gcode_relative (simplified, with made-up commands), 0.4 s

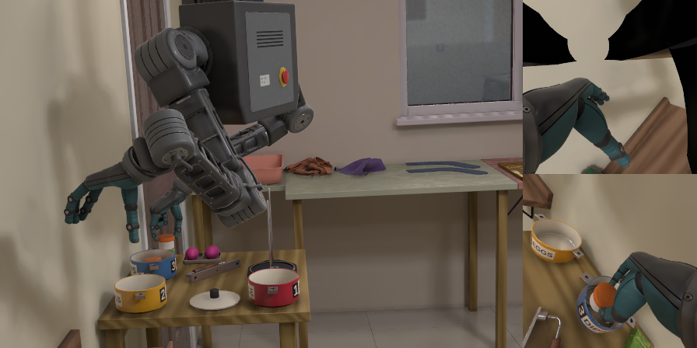R 345 -152 125, 4 3 -100, 65 76 5, 28, tips 14 17 124, 14 76 125, 6 45 62, -10 43 56. L 2 541 362, 27 -1 -96, -96 0 -27, 96, tips 15 12 123, 21 -106 124, 4 -106 125, -12 -107 122. Base. Camera -773 1516 671, 42 -89 -19, -90 -42 -6

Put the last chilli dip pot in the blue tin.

T1 G91 G1 X24.5 Y26.6 Z-12.5 A0.1 B0.0 C-13.1 S12.7
